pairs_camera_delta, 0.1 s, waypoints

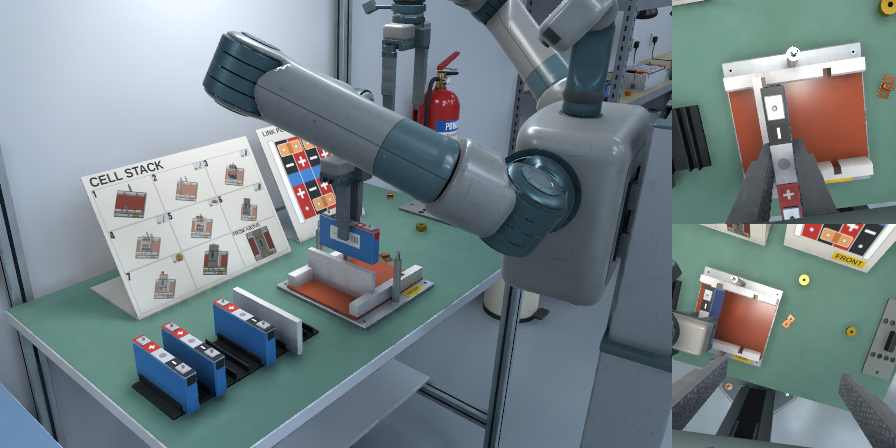R 144 -254 1296, -1 92 40, 54 -33 77, 128. L 26 15 1257, -2 92 39, 67 -28 69, 22. Base. Camera 1510, 1 -92 -40

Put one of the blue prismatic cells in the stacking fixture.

R: position x=-1 y=+0 z=-1 rotation rx=+0.1 ry=+0.0 rz=+0.0 | L: position x=+6 y=+33 z=+22 rotation rx=+0.4 ry=+0.3 rz=-0.6 grip=-22 | base forward=+0 left=+0 turn_left=+0.0
